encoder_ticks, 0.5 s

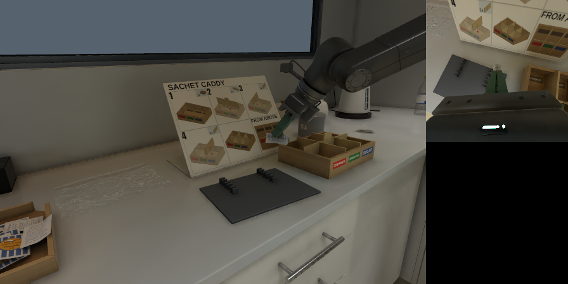R joints -15 20 96 -28 34 46, 606 25 1029, 58 -12 -81, -21 -98 0, 2. Torso joints 385. Base. Camera 464 673 1203, 45 -85 -29, -89 -45 -5
1877,2278,3140,1727,2434,2575,2,385,0,0,2048

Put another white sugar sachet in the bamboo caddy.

1877,2278,3140,1726,2434,2576,4,385,-26,-58,2048
